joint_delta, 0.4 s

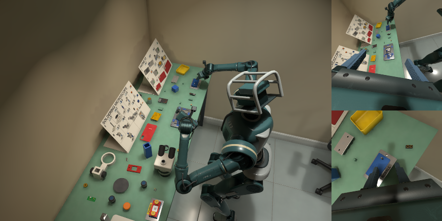R joints 66 93 -81 94 -118 54 59, 424 -634 70, 38 -38 -84, -71 -71 0, 45. L joints 65 36 -22 124 -80 86 -34, 366 62 372, 17 -84 -52, -85 15 -51, 110. Torso joints 331. Base. Camera 161 987 1451, 23 -63 -74, -95 -31 -3

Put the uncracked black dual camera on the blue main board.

R473448502289566446428500 B500500500
